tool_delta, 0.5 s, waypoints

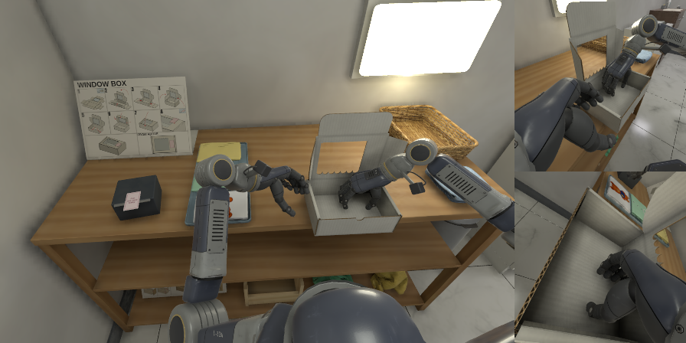R 302 603 534, 0 100 1, -99 0 14, 53, tips 15 15 124, 21 83 125, 4 84 125, -13 85 122, -28 87 109. L 94 481 446, 59 77 -23, -51 14 -85, 61, tips 15 -9 124, 21 -84 125, 4 -85 125, -13 -85 122, -28 -87 109. Base. Camera 1400, -1 65 76, 100 2 0

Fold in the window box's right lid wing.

R508496432501501499506t500494501i499501500m500500501r500500500l500500500 L500499500500500500499t500500500i500501500m500499500r500500500l500501500 B500500500
